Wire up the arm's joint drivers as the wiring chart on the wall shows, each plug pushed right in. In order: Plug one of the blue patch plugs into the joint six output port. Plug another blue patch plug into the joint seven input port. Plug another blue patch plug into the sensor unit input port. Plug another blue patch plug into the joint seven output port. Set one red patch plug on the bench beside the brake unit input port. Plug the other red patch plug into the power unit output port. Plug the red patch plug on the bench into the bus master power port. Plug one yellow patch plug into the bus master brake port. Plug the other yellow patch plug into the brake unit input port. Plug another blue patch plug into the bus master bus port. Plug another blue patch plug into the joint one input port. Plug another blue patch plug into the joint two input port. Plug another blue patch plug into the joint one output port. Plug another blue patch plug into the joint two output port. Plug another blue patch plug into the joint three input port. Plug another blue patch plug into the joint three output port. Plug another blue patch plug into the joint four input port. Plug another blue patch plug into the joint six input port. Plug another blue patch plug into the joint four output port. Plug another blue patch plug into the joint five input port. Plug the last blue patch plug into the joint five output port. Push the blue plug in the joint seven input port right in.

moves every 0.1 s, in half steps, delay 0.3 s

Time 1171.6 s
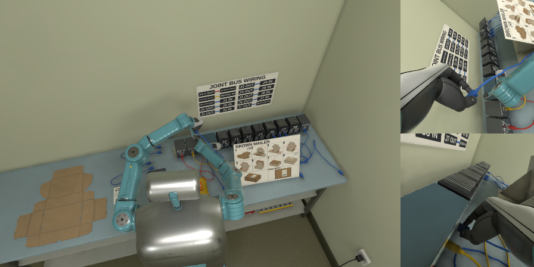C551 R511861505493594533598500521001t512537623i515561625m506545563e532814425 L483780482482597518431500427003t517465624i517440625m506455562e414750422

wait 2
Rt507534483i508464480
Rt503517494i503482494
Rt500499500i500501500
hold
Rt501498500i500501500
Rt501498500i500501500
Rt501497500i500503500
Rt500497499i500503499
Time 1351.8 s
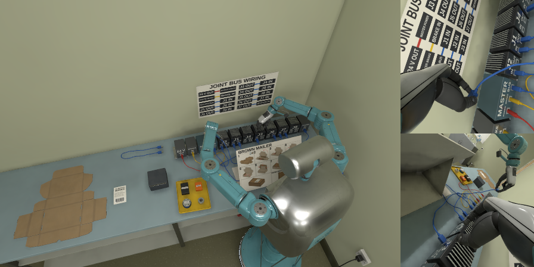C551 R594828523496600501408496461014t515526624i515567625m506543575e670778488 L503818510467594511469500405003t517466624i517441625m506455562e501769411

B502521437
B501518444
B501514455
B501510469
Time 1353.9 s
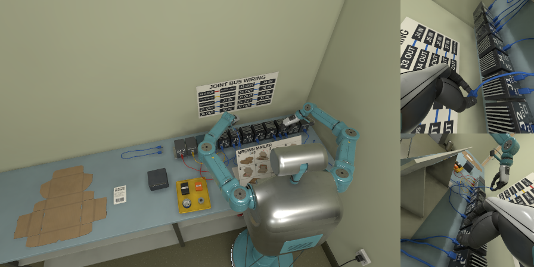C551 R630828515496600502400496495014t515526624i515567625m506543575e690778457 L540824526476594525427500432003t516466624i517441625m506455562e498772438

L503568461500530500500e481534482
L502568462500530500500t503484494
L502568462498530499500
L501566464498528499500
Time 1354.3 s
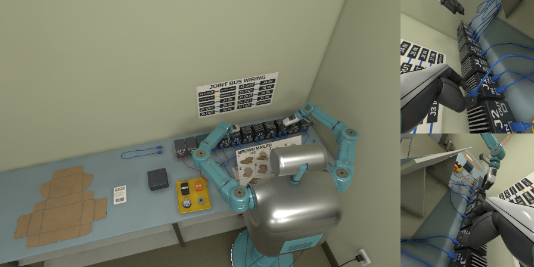C551 R630828515496600502400496495014t515526624i515567625m506543575e690778457 L541838517483594529413500450003t516466623i517441625m506455562e491780433

L500560468500524500500
L501548474500520500500
L501534481499514502500
L499522487500510500500
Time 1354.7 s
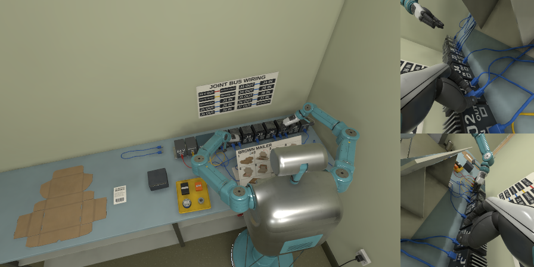C551 R630828515496600502400496495014t515526624i515567625m506543575e690778457 L542852509490594532405500470003t518466623i517441625m506455562e488788429

hold
L500504497
L500500500
hold
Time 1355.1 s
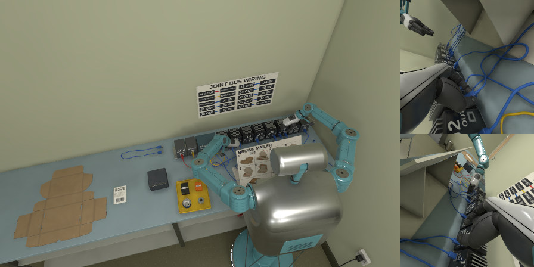C551 R630828515496600502400496495014t515526624i515567625m506543575e690778457 L542859505493594533402500479003t518466623i517441625m506455562e488793427

hold
hold
Lt500484495
hold
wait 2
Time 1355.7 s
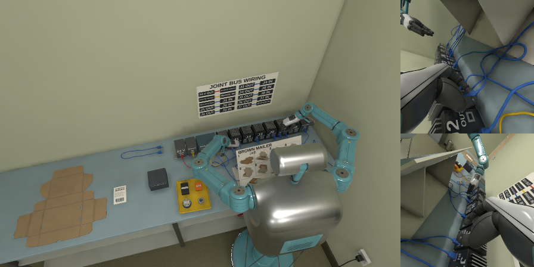C551 R630828515496600502400496495014t515526624i515567625m506543575e690778457 L542859505493594533402500479003t518466623i517441625m506455562e488794427

hold
hold
hold
L493500493503500502500
L486502485508500503500
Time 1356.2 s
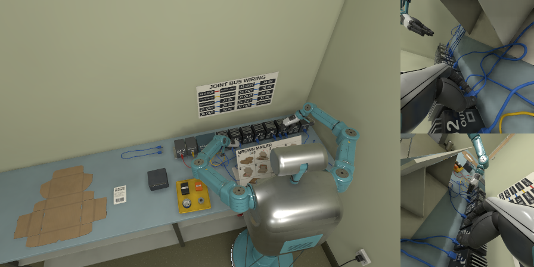C551 R630828515496600502400496495014t515526624i515567625m506543575e690778457 L542859505493594533402500479003t517466624i517441625m506455562e488794427

L480508476510502503500
L478516472512502504500e468496472
L484528481509500501500
L491538491504500501500
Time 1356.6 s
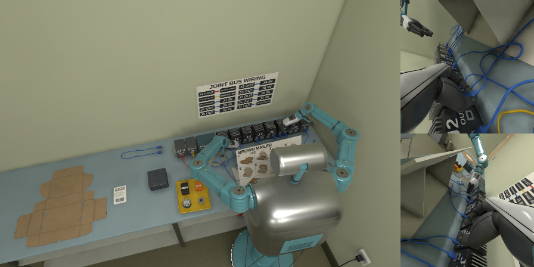C551 R630828515496600502400496495014t515526624i515567625m506543575e690778457 L541859504492593535402500479003t517466624i517441625m506455562e486793425

L498540496
L501532498
L501522498
L500512500t500484494i502518493
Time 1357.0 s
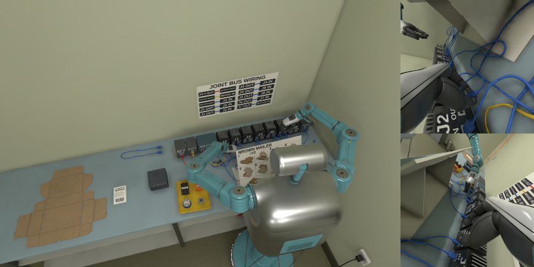C551 R630828515496600502400496495014t515526624i515567625m506543575e690778457 L537864500491591541402500480003t517466624i517441625m506455562e482795421

hold
hold
hold
hold
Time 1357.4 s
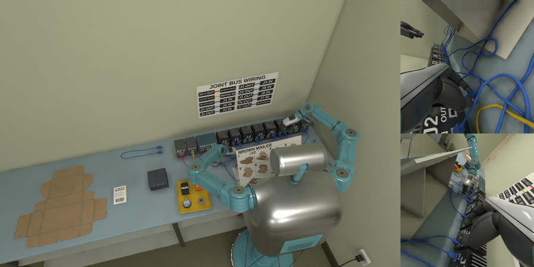C551 R630828515496600502400496495014t515526624i515567625m506543575e690778457 L537869500491591542402500480003t517466624i517441625m506455562e483798421

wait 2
L500506500
L500508497t500488497i502514496
L500506497501500498500t500491498i502510497
Lt499494499i501508498
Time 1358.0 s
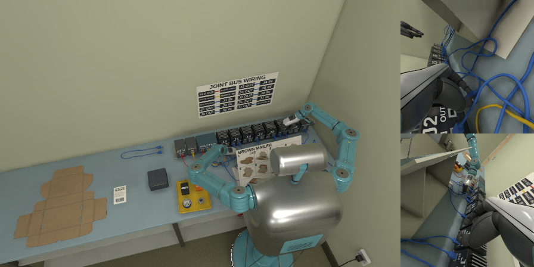C551 R630828515496600502400496495014t515526624i515567625m506543575e690778457 L537869500491591541402500480003t517466624i516441625m506455562e484798421

Li501507498m500500501
Lt500495499i501506499m500500502
Lt500495499i501505499m500501503
Lt500496499m500501504
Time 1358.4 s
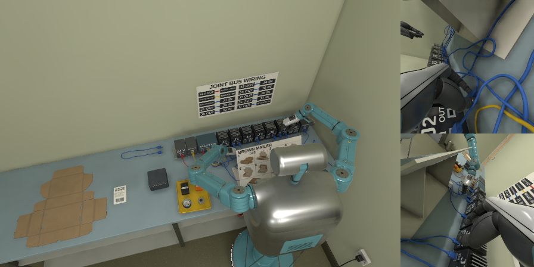C551 R630828515496600502400496495014t515526624i515567625m506543575e690778457 L537870499492591542402500480004t515467624i516441625m506455562e483799420

Lm500501504
hold
Li500504499m500500503
Lt500496499
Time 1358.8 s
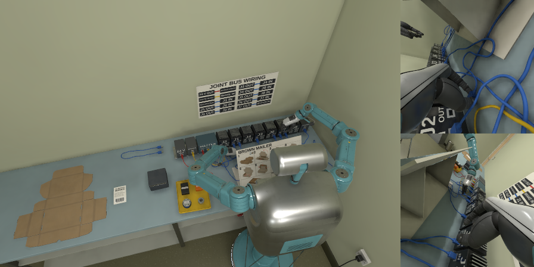C551 R630828515496600502400496495014t515526624i515567625m506543575e690778457 L537870499492590542402500480004t515468625i516441626m506456565e483799420

Lm500500502
L500500503t501490498i502510497
Lt502484495i503516494m500500499
L500498503t502480493i504520492m500500497
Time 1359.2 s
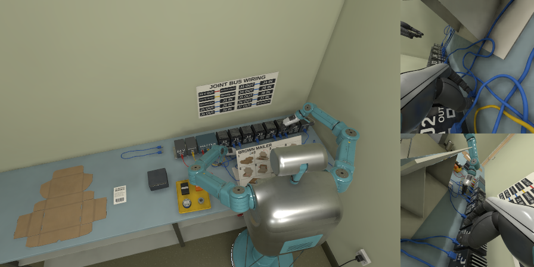C551 R630828515496600502400496495014t515526624i515567625m506543575e690778457 L537870499492590542402500480004t515468625i516441626m507456569e483799420

hold
L500494500m500500497
L500490497m500500497
L500476500
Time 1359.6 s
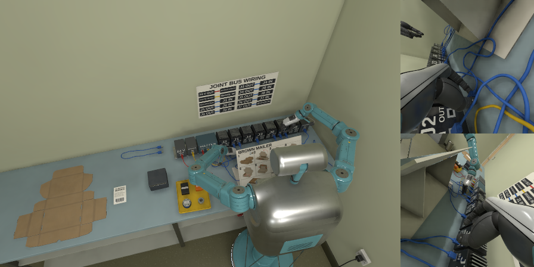C551 R630828515496600502400496495014t515526624i515567625m506543575e690778457 L537870500492590542402500480003t515467624i518442626m507456568e484798421

L499464502
L502458504497500500500m500499498
L507462507496500499500
L516474516491500499500
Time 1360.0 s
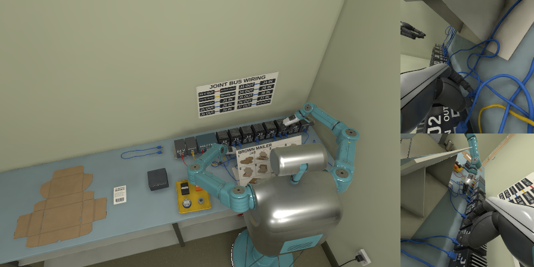C551 R630828515496600502400496495014t515526624i515567625m506543575e690778457 L537866500492590542402500480002t514466624i519441626m507456565e483797420

L522484525490500497500
L520492524490500497500
L514498518491500499500
L507500510
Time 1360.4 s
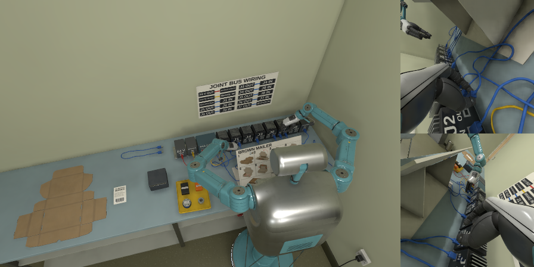C551 R630828515496600502400496495014t515526624i515567625m506543575e690778457 L539859502492592538402500480002t514466624i519441626m507455563e483794422

L505500503498500499500
hold
L500500500
hold
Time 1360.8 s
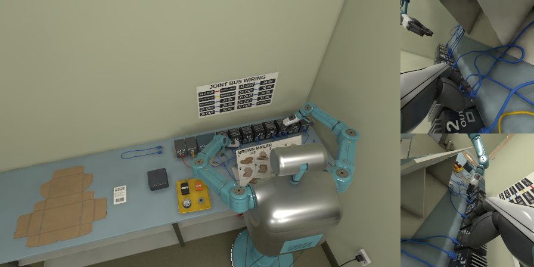C551 R630828515496600502400496495014t515526624i515567625m506543575e690778457 L542859505493594533402500480002t514466624i519441626m507455563e488794427

hold
L496502499501498498500e495494497
L490504497503494495500
L482506497506490492500
L475510497506488487500
L474510499508488486500
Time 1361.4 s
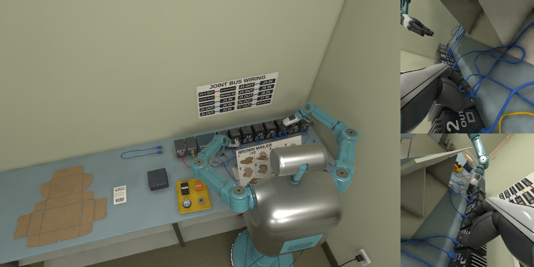C551 R630828515496600502400496495014t515526624i515567625m506543575e690778457 L542859505494594533402501479002t513466624i519441626m507455563e488794427

L476510500506488487500
L483508503503492492500
L490504503502496497500
hold
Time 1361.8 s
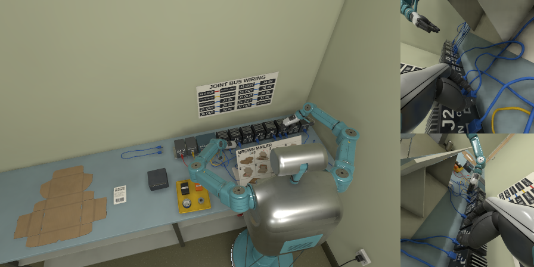C551 R630828515496600502400496495014t515526624i515567625m506543575e690778457 L537861505498593537405510471002t513466624i519441626m507455563e484796422

hold
L500502500
hold
hold
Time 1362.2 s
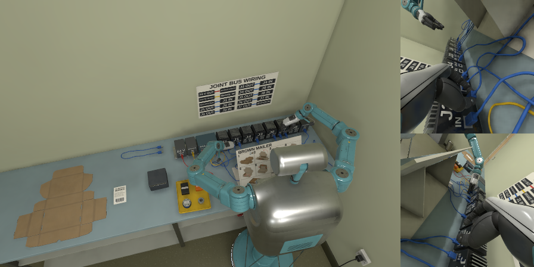C551 R630828515496600502400496495014t515526624i515567625m506543575e690778457 L535861505500592539406514468002t513466624i519441626m507455563e483798420

hold
L500498500500498497500
L499498502501498496500
L499500504
L500500507
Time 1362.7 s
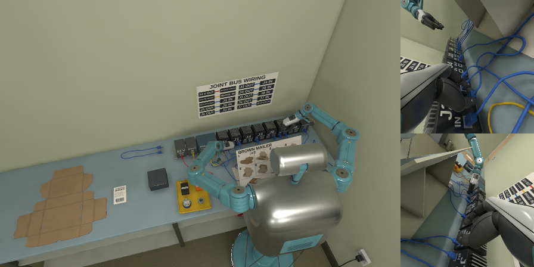C551 R630828515496600502400496495014t515526624i515567625m506543575e690778457 L535862505500592539406514468002t513466624i519441626m507455563e483798420

L500498510
L497500510
L499502509503498500500
L499500509
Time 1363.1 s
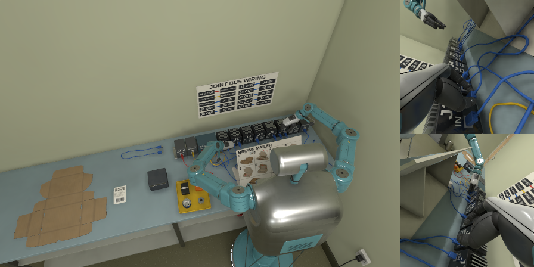C551 R630828515496600502400496495014t515526624i515567625m506543575e690778457 L535861507502592539407516467002t513466624i519441626m507455563e483799420

hold
hold
hold
L498500506
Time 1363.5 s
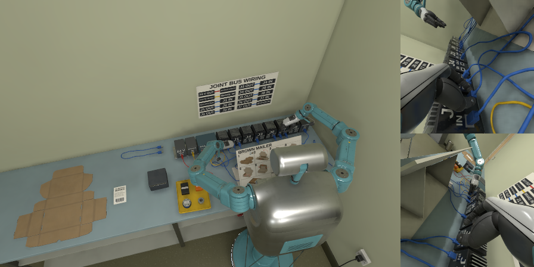C551 R630828515496600502400496495014t515526624i515567625m506543575e690778457 L535862508502592540407516466002t514466624i520441626m507455563e484799420

L499500509
L499500509
L499500509
hold
hold
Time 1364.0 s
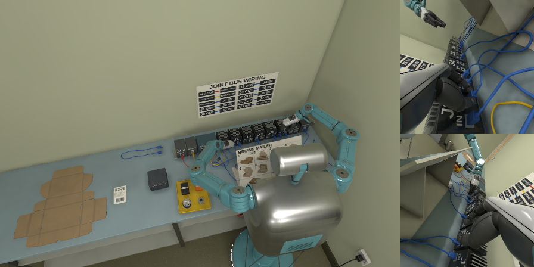C551 R630828515496600502400496495014t515526624i515567625m506543575e690778457 L535862508502592540407516466002t514466624i520441626m507455563e485800421

Lt503477491i500524489
Lt505465483i503535480m500500501
L500498507t506460479i504540475
L500498510t506460478i505540474
L497498515m500500499
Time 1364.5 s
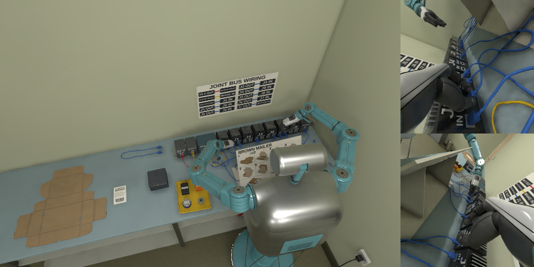C551 R630828515496600502400496495014t515526624i515567625m506543575e690778457 L535862509502592540407516466002t515466624i520442626m507455563e485800421

L493498517
L491498520503498502500
L488498524
L485496524
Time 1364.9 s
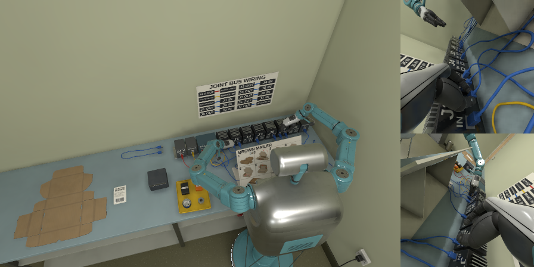C551 R630828515496600502400496495014t515526624i515567625m506543575e690778457 L535862509502592540407516467002t514465624i517442626m507455564e486800422

L488496521
hold
L490498517
L497498510503498500500
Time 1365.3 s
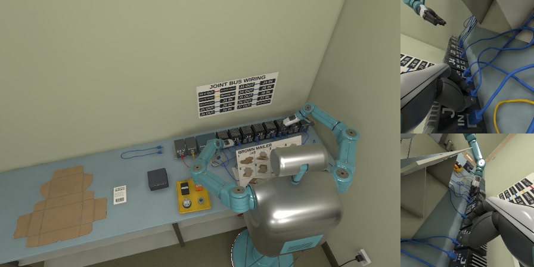C551 R630828515496600503400496495014t515526624i515567625m506543575e690778457 L535862510501592539407515467002t514465624i517442626m507455563e487800423

L504500505501498498500
L505500503
hold
hold
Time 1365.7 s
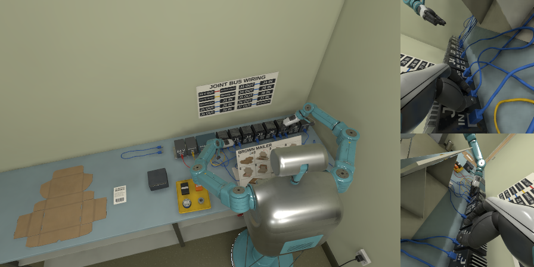C551 R630828515496600503400496495014t515526624i515567625m506543575e690778457 L535862510501592540407516467002t514466624i517442626m507455563e487800422

Lt505468485i505531483
Lt502488497i502511496
Lt500501500i500499500
Lt500501500
Lt500501499i499498500
Lt500500499i500497500
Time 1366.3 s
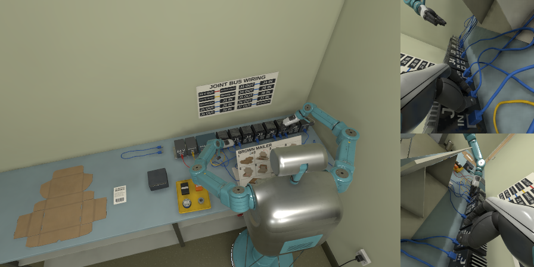C551 R630828515496600502400496495014t515526624i515567625m506543575e690778457 L535862510501592540407516466003t514467624i517442625m507455563e486800422

Lt500503499i499494500m500500502
Lt501505500i499493500
Lt501505500m500501506
Lt501502500i499497500m500501504
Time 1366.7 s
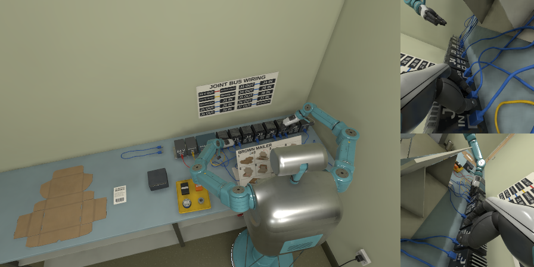C551 R630828515496600502400496495014t515526624i515567625m506543575e690778457 L535862511501592540407516466008t514471624i517440626m507455563e487800422

Lm500501507
L498496499
L500490497t501499501m500500505
L500478493
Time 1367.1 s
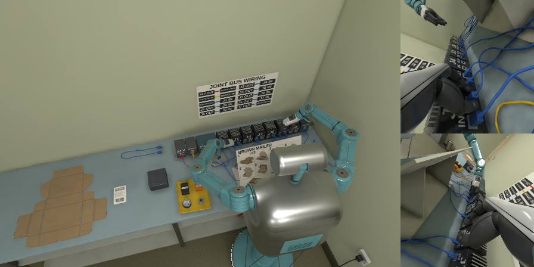C551 R630828515496600502400496495014t515526624i515567625m506543575e690778457 L536862511502592540407516466015t515475624i516433626m507456567e487800422

R503498502500502500500 L501468488498502499500m500500502e482474497
R512496511500510500500 L498456482492502497500
R519494521497520500500 L494444474483502496500
R530490534497532500500 L488434462476504493500
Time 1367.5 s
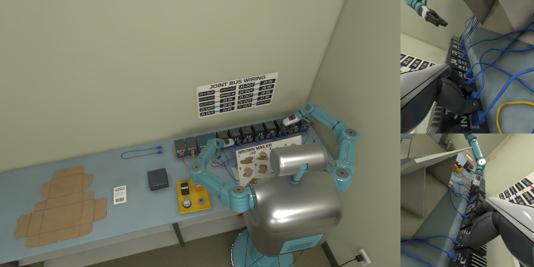C551 R630828515496600502400496495014t515526624i515567625m506543575e690778457 L535859510501592540407516466014t515474625i515433626m507457573e485799422

R539486542497540500500 L485428455469506488500
R542486544496542499500 L484430454468506487500
R540486540494540501500 L484440460469506488500
R530490531499530502500 L489456470476504493500
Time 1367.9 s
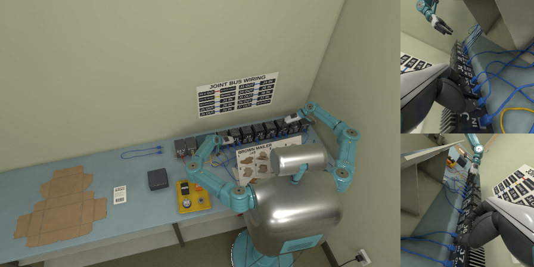C551 R634827519496600501400496509014t515526624i515567625m506543575e691777456 L534848504505595530407516466014t515474625i515433626m507457574e480791420

R519494521500520500500 L492472480483504496500
L497486490492502497500
R500498503500502500500
R500500500 L500500500
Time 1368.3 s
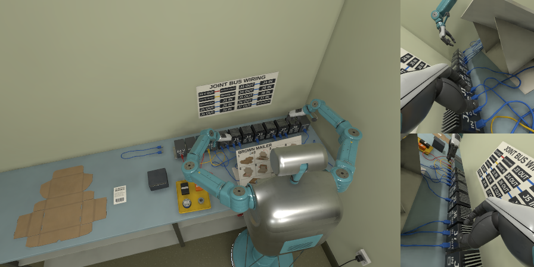C551 R642824528496600500407496536014t515526624i515567625m506543575e692776456 L532836495513599510407516466014t515474625i515433626m507457574e477786419

hold
L500500500
hold
L500502500
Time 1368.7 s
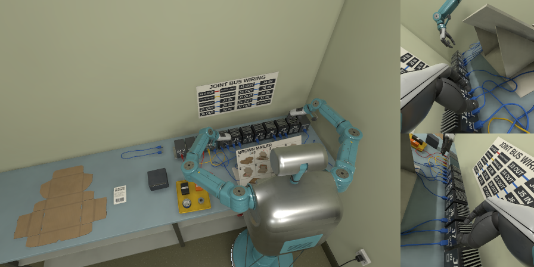C551 R643824529496600500408496540014t515526624i515567625m506543575e692775456 L531834493515599506407516467014t515474625i515433626m507457574e477785419

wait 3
B500503502
B501513507
B502526514
B502539521
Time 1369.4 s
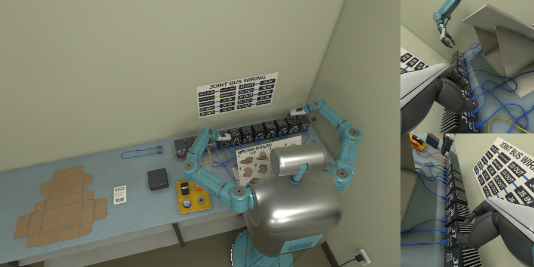C551 R643824529496600500408496540014t515526624i515567625m506543575e692775456 L531834493515599506407516467014t515474625i515433626m507457574e477785419

B502549527
B503556531
B503559533
B502560533
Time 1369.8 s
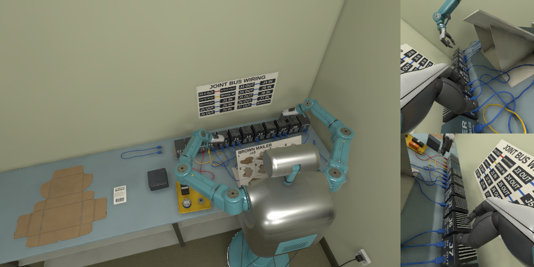C551 R627824530495600499407496536014t515526624i515567625m506543575e678775458 L516834489514599507408516463014t515474625i515433626m507457574e465785413

B502557531
B502550527
B502540522
B502528516
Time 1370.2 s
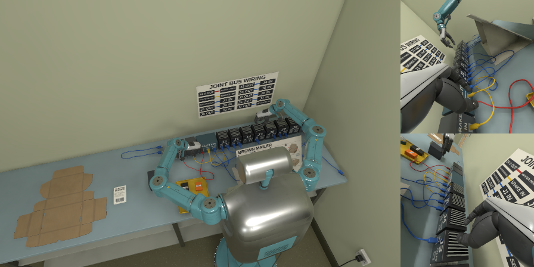C551 R584824528496600499404496527014t515526624i515567625m506543575e643775462 L478834477514599508413516454014t515474625i515433626m507457574e435785395

B501516509
B501507504
B503510506
B507522513
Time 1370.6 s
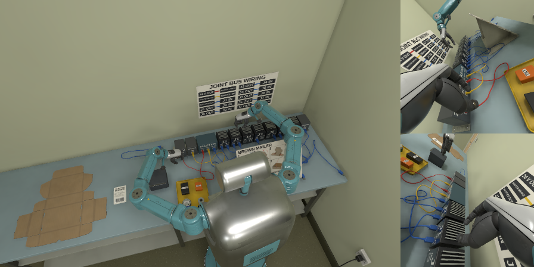C551 R554824524496600499402497520014t515526624i515567625m506543575e617775463 L452834466514599509416516448014t515474625i515433626m507457574e415785381

B510537521
B512548526
B514555530
B515558532
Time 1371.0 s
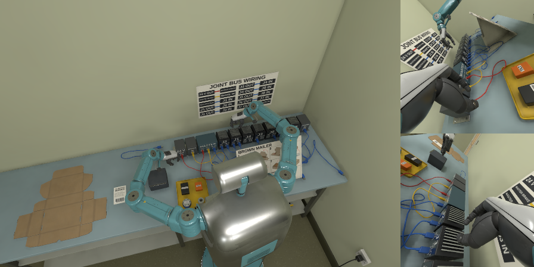C551 R546824524495600499402496517014t515526624i515567625m506543575e609775464 L445833463512599509417516446014t515474625i515433626m507457574e408785378

B515557532
B514554530
B512548527
B510539522
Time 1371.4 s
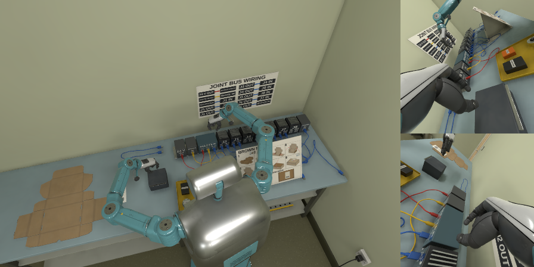C551 R505824520496600498400496508014t515526624i515567625m506543575e575775466 L411834450512599511423516439014t515474625i515433626m507457574e383785362

B507527516
B504514508
B502506504
B506510506
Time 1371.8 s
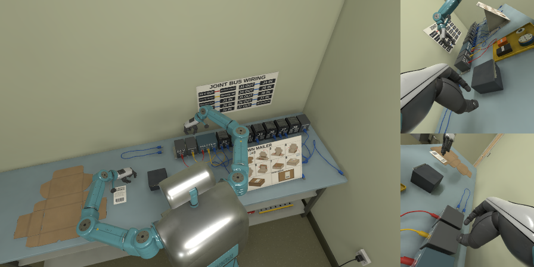C551 R469824513497600498400496500014t515526624i515567625m506543575e543775465 L380834435511599512428516432014t515474625i515433626m507457574e361785345

B512522513
B518535521
B523545527
B526551530
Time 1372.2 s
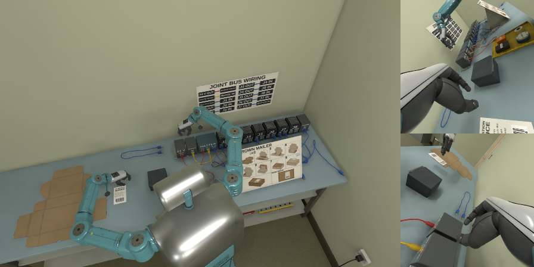C551 R461824511496600498400496498014t515526624i515567625m506543575e535775465 L374833431511599512430516431014t515474625i515433626m507457574e355785341

B527553531
B527553531
B525550530
B522544527
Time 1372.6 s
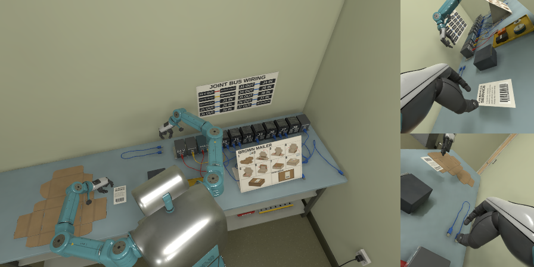C551 R426824506496600497401496490014t515526624i515567625m506543575e505775466 L346834420510599513435516425014t515474625i515433626m507457574e335785328

B518535521
B513525515
B507513508
hold
